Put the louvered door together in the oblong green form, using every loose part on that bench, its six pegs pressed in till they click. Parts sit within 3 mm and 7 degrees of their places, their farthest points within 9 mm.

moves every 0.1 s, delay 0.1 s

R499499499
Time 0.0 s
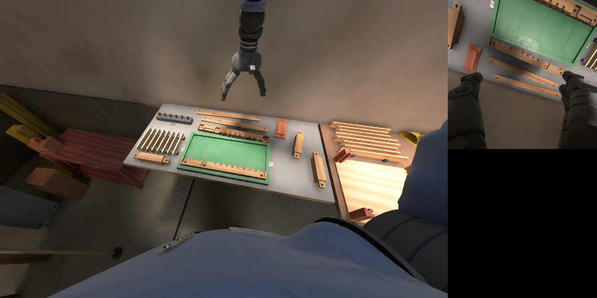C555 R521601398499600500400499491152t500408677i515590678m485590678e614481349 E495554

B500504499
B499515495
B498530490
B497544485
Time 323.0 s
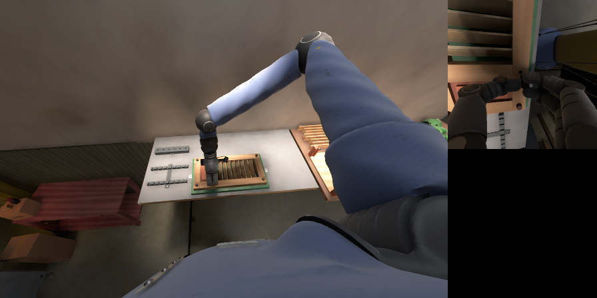C551 R485685346501598479508479403001t500487659i515510660m485511660e573546388 E485550

R503501498505499500500
R502502498504499500500
R500503498
R499504499
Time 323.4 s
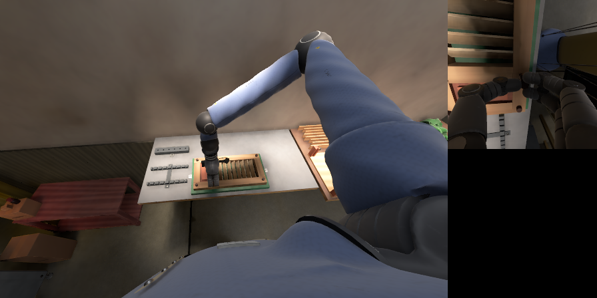C551 R486685346501599484509484402001t500487658i515510660m485511660e573546389 E485550

R499503499
R500503499
R500502499
R499501499
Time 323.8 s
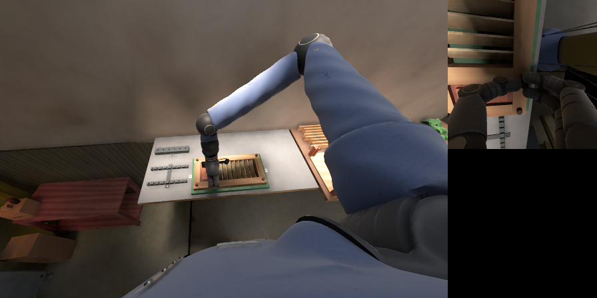C551 R486687346501599484509484402001t500487658i515510660m485511660e572547389 E485550

hold
R499499498
hold
hold
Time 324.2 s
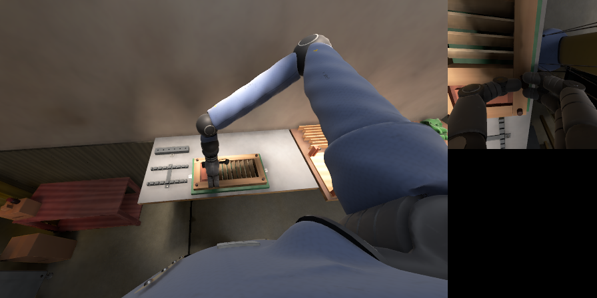C551 R486688346501599484509484402001t500487658i515510660m485511660e572547389 E485550

R499501499
R499503499
R499504499
R499504498
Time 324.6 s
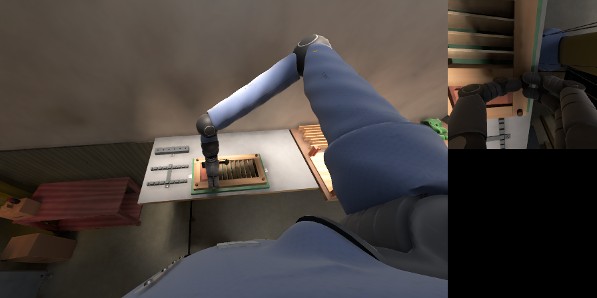C551 R486689346501599484509484402001t500487658i515510660m485511660e572548389 E485550

hold
hold
R500500499
hold
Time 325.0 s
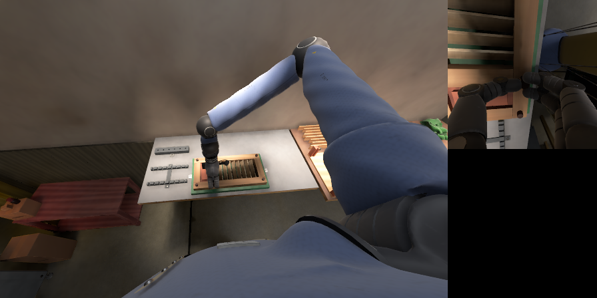C551 R486690346501599484509484402000t500487658i515510659m485511660e572549389 E485550

Rt500504498i500497499
R499501499t500502498i500499499m500498498
R499503499t500497500i500505500m500503500
R499505498t500492501i500509501m500507500
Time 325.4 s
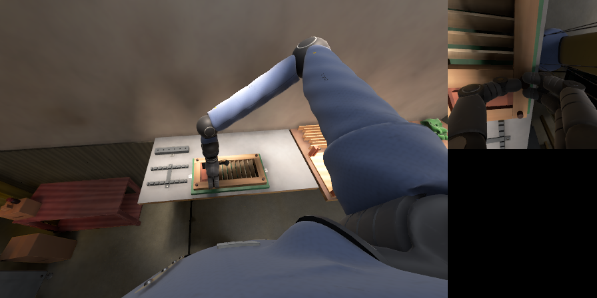C551 R486690346501599484509484402001t500487658i515509659m485511660e572549389 E485550

R499505498t500492502i500510502m500508501
R500496498t500494501i500507501
R500485499t500498500i500503500e503488499
R500479498501500500500m500501500
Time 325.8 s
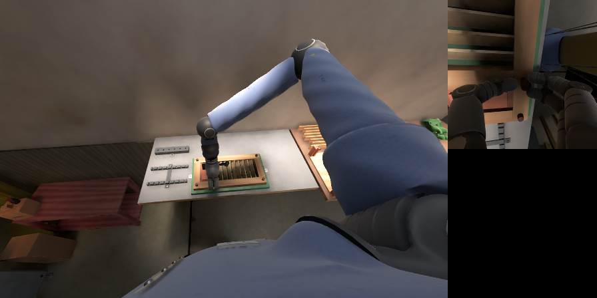C551 R486691345501599484509484402017t500479659i515519660m485519660e572550389 E485550

R499479496
R500486491
R501493486501500500500
R502500485
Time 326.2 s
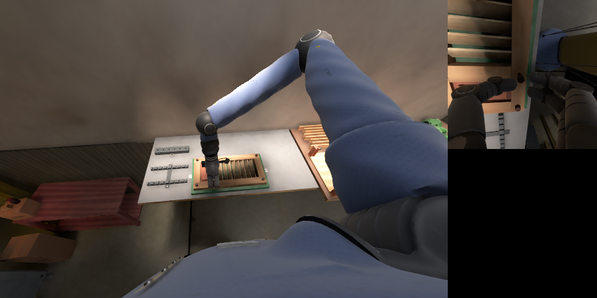C551 R486684344501599485509485402018t500479659i515520660m485520660e573544389 E485550

R502503486
R500506492
R499509496
R499510499
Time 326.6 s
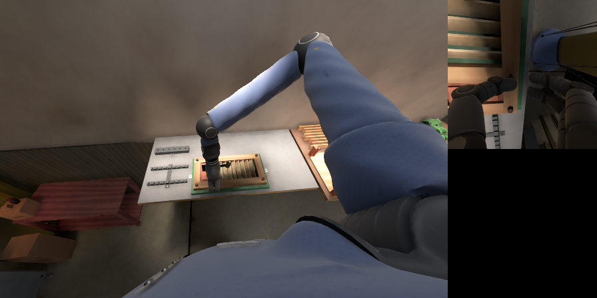C551 R487685339501599486509486401018t500479659i515520660m485520660e572547389 E485550

R499510500
R499511500e499507500
R500512499
R500513499t500496504
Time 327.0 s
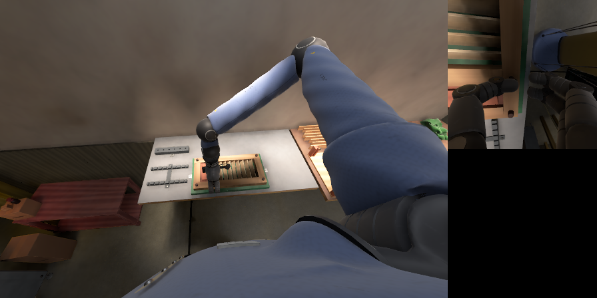C551 R487689340501599486509486401016t500482656i515520660m485520660e571549389 E485550

R499513498
R499509498t500495505
Rt500493507
Rt500492508
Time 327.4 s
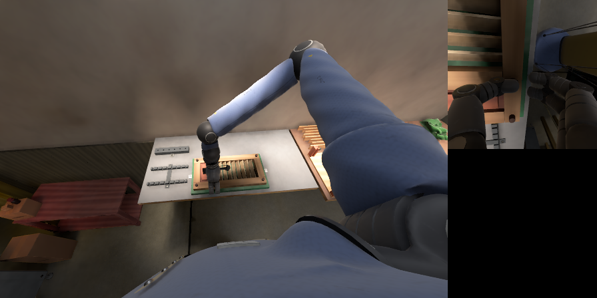C551 R487692341501599487509487401014t500483654i515520660m485520660e570551389 E485550

R499507497t500491509
R499506497t500487509i500503500m500503500
R499497498t500477509i500511500m500511500
R499486499500500499500t500467511i500519507m500519507
R499476502t500459514i500517509m500515508
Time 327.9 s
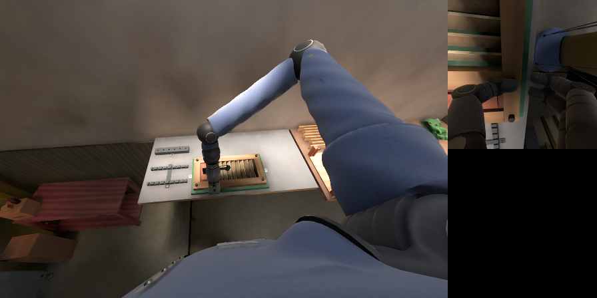C551 R487691340501599487509487401023t500478657i515524660m485524660e570551389 E485550

R499469504501500500500t500470508m500510507e507475498
R499467507502500500500t500500502m500504503e508470498
R499468511504500500500t500515498
R498469514504500500500t500516498
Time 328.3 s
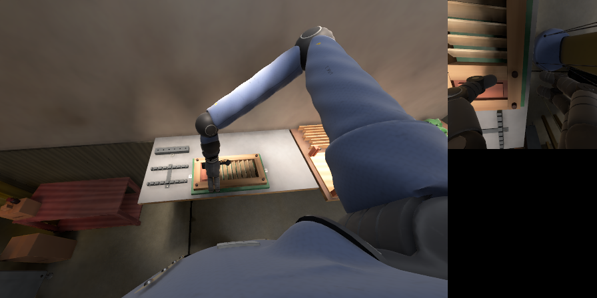C551 R487680342500599489509489401077t500441670i515540669m485540669e572541388 E485550

R498471516504500500500t500510497
R498472516504500500500t500504499
R498472516505499500500
R498474514505499500500
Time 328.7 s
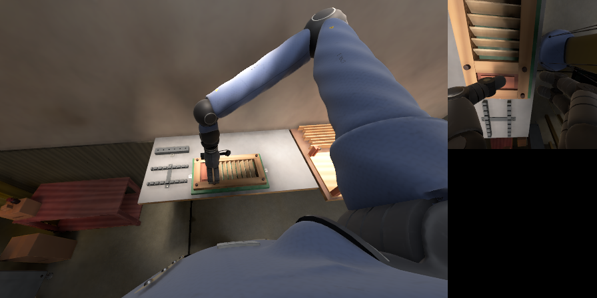C551 R486668349500600495509495401060t500458668i515540669m485540669e575531387 E485550

R498478511504500500500e504481496
R498486506
hold
hold
